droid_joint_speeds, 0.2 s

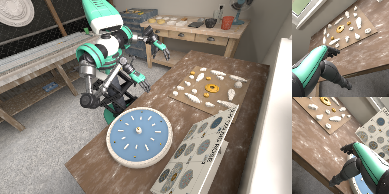R joints 41 47 -27 141 38 -105 52, 430 -166 906, -1 0 -100, 100 0 -1, 96, tips 15 -12 123, 21 106 124, 4 106 125, -13 107 122, -28 104 102. L joints 72 47 -44 132 53 -108 62, 455 135 981, -1 0 -100, -100 0 1, 96, tips 15 12 123, 21 -106 124, 4 -106 125, -13 -107 122, -28 -104 102. Torso joints 184. Base. Camera 829 -780 1486, -38 63 -68, 89 44 -10

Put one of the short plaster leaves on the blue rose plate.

[0.03, -0.13, 0.12, 0.10, -0.03, -0.19, -0.04, 0.00, 0.000, 0.000, 0.000, 0.000, 0.000, 0.000, 0.000, 0.000, 0.000, 0.000, 0.000, 0.000, 0.000, 0.000, 0.000, 0.03, -0.07, 0.17, 0.12, -0.01, -0.17, 0.01, 0.00, 0.000, 0.000, 0.000, 0.000, 0.000, 0.000, 0.000, 0.000, 0.000, 0.000, 0.000, 0.000, 0.000, 0.000, 0.000, -0.092, 0.000, 0.000, 0.00]
